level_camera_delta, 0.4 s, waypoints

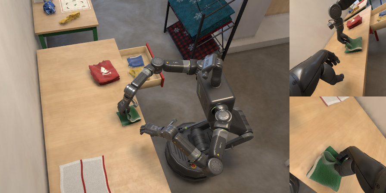R -35 1539 1060, 31 94 15, -84 35 -42, 0, tips 16 42 122, 21 57 125, 5 57 124, -13 54 122, -28 55 109. L 108 1461 859, -20 97 13, 82 24 -52, 39, tips 15 -20 124, 21 -74 125, 4 -74 125, -13 -75 122, -28 -77 109. Base. Camera 2383, 5 78 62, 100 -6 0

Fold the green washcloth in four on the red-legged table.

R489520495503501495500t501513494i499490496m500497499r500501500l500500500 L500500500500500500501t500500500i500500500m500500500r500500500l500500500 B500500500
